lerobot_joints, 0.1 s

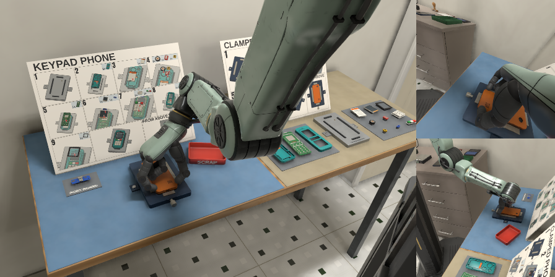R joints 40 15 64 33 -103 -94, 413 -146 28, -30 16 -94, 47 88 0, 30, tips 21 22 135, 21 90 136, 8 54 76, -14 51 68. Torso joints 790. Camera -8 363 682, 41 -68 -60, -83 -56 7
{"j1.pos": 39.8, "j2.pos": 14.9, "j3.pos": 63.8, "j4.pos": 33.3, "j5.pos": -103.4, "j6.pos": -94.2, "grip.pos": 26, "thumb_x.pos": 21.4, "thumb_y.pos": 22.3, "thumb_z.pos": 135.3, "index_x.pos": 21.0, "index_y.pos": 89.6, "index_z.pos": 136.1, "middle_x.pos": 7.8, "middle_y.pos": 54.1, "middle_z.pos": 75.9, "ring_x.pos": -13.5, "ring_y.pos": 51.5, "ring_z.pos": 67.8, "t1.pos": 789.6}

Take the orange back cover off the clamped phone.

{"j1.pos": 39.8, "j2.pos": 14.8, "j3.pos": 64.3, "j4.pos": 33.4, "j5.pos": -103.8, "j6.pos": -94.0, "grip.pos": 13, "thumb_x.pos": 22.6, "thumb_y.pos": 42.5, "thumb_z.pos": 129.3, "index_x.pos": 24.2, "index_y.pos": 71.2, "index_z.pos": 129.3, "middle_x.pos": 7.8, "middle_y.pos": 53.8, "middle_z.pos": 76.3, "ring_x.pos": -13.5, "ring_y.pos": 51.5, "ring_z.pos": 67.7, "t1.pos": 789.8}
